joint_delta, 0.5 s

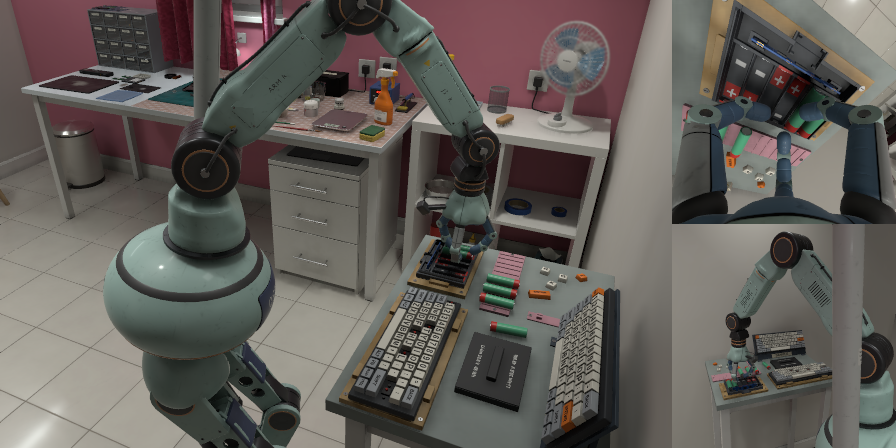R joints -7 32 105 -1 35 -58, 472 66 39, 0 1 -100, 41 91 1, 36, tips 0 -25 133, 22 15 135, -23 13 135. Torso joints 286. Base. Camera 224 -928 675, -1 87 -50, 100 2 0

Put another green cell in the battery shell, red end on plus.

R641518456639515245497t500499500i499498498m501499498 B500500500
